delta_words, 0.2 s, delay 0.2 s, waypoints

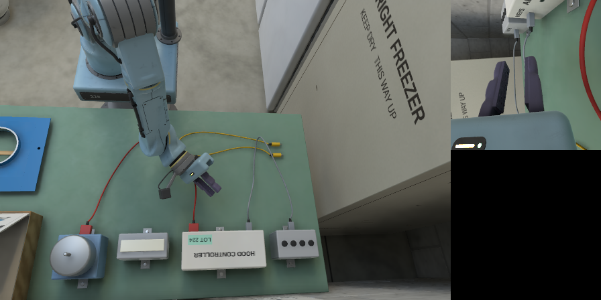R 53 758 207, 74 30 -60, -45 88 -12, 22. Camera 1653, 11 91 39, 99 -12 0

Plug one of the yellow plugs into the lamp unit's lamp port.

R right 33 up 9 away 28 tipnear 9 ccw 13 tipleft 8
